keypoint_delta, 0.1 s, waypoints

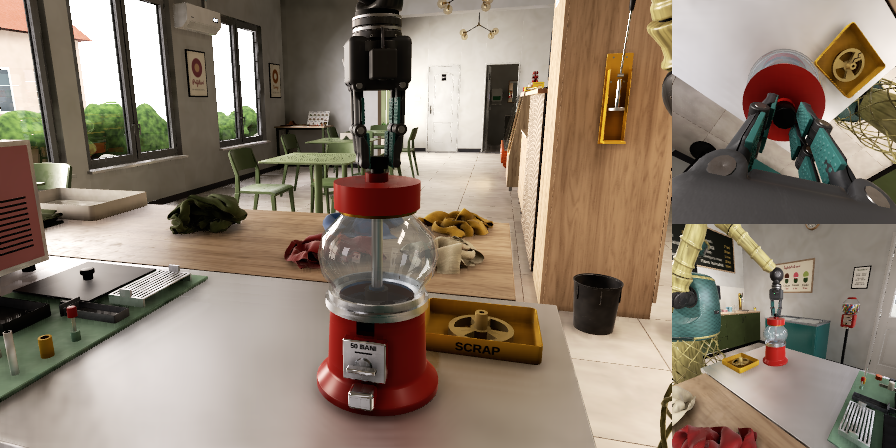R 55 66 673, 1 100 -1, 99 0 11, 27. Base. Camera 415, 0 24 97, 100 2 0

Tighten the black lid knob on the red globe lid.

R500502498515499525485499481 B500500499
